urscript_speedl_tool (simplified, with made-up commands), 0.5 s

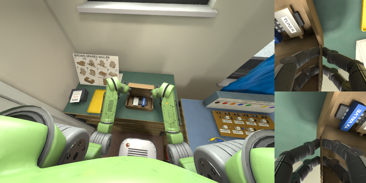R 141 633 384, -6 88 47, -99 2 -17, 0, tips 18 -4 146, 18 8 145, -18 7 145, -18 -5 147. L -85 633 417, 20 88 43, -90 -1 44, 0, tips 18 7 146, 18 -6 146, -18 -7 146, -18 6 146. Base. Head 6 57. Camera 775, 0 84 54, 100 0 0

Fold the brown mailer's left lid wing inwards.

right: speedl(in_tool([0.014, 0.035, 0.007, 0.38, -0.28, 0.74]), a=5)
right: rq_move(255)
right: set_thumb([0.000, 0.000, 0.000])
right: set_index([0.000, 0.000, 0.000])
right: set_middle([0.000, 0.000, 0.000])
right: set_ring([0.000, 0.000, 0.000])
left: speedl(in_tool([0.016, -0.035, 0.005, -0.38, -0.27, -0.73]), a=5)
left: rq_move(255)
left: set_thumb([0.000, 0.000, 0.000])
left: set_index([0.000, 0.000, 0.000])
left: set_middle([0.000, 0.000, 0.000])
left: set_ring([0.000, 0.000, 0.000])
set_base([0.000, 0.000, 0.000])
set_head([0.00, 0.00])
